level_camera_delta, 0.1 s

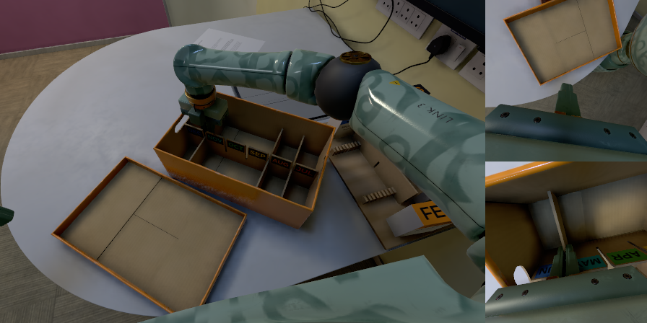R -94 473 400, 1 100 0, 92 0 -39, 3. L -367 321 107, 26 97 -3, 45 -14 -88, 0. Base. Head -11 57. Camera 545, 0 84 54, 100 0 0

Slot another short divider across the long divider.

R501501499500501500510 L500500500 B500500500
